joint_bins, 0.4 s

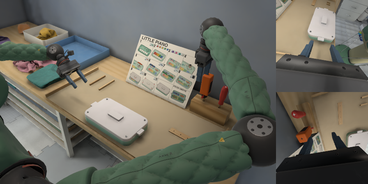R joints 111 40 -97 85 105 -98 -48, 861 -237 268, 1 -1 -100, -100 -6 -1, 64. L joints 101 83 -99 130 -45 51 -56, 559 272 141, 5 -82 -57, -100 -6 0, 56. Torso joints 460. Camera 32 -596 802, 60 54 -59, 67 -74 1

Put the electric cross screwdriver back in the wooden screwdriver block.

128 128 128 129 128 128 128 148 128 128 128 128 128 128 128 131 128
